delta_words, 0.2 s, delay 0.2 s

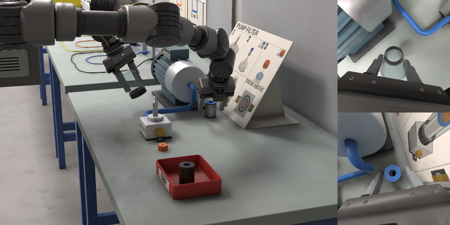R 135 562 1759, -11 85 52, 98 0 21, 62. L -126 504 1844, 44 90 -1, -53 25 -81, 57. Base. Camera 596, 0 31 95, 100 1 0

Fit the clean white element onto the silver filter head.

R left 1 down 9 away 5 tipaway 0 close 31 L near 1 close 10 B500500500
